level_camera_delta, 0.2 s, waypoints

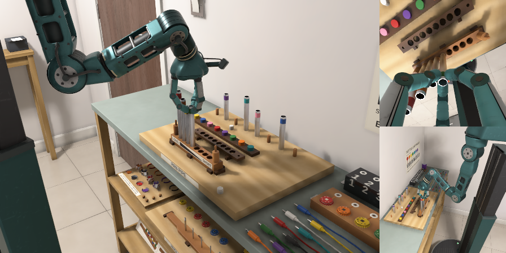R -15 403 947, 0 100 0, -46 0 -89, 8, tips 0 -12 150, 11 6 150, -12 7 150. Base. Camera 573, -2 44 90, 100 5 0

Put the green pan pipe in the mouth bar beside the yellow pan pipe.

R500505500500500500509t500517490i480487485m520487485 B500500500
